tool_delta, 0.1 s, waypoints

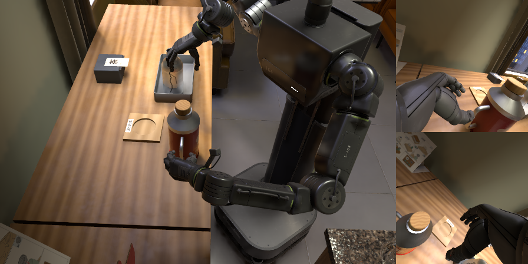R -31 639 850, 0 100 0, -100 0 -5, 64, tips 13 1 105, 18 77 105, 3 78 106, -11 77 102, -23 77 91. L -33 770 606, 2 50 87, 100 0 -2, 40, tips 13 -13 104, 18 -65 105, 4 -66 105, -10 -66 102, -23 -67 91. Base. Camera 964, 1 74 67, 100 -2 0

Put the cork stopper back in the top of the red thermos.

R497500500500500501499t500500500i500500500m500500500r500500500l500501500 L499500500500500500499t500500500i500500500m500500500r500500500l500500500 B500500500
